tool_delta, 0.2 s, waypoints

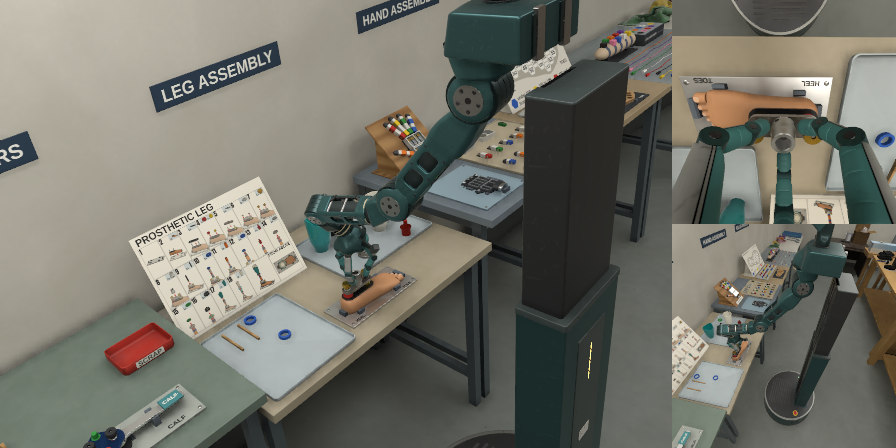R -83 1010 1452, 0 100 0, -97 0 -25, 39, tips 0 -28 152, 24 14 152, -25 14 153. Base. Camera 1119, -7 50 86, 99 14 0

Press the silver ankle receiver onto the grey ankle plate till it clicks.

R500500487500500500501t500499500i500501500m500500500 B500500500
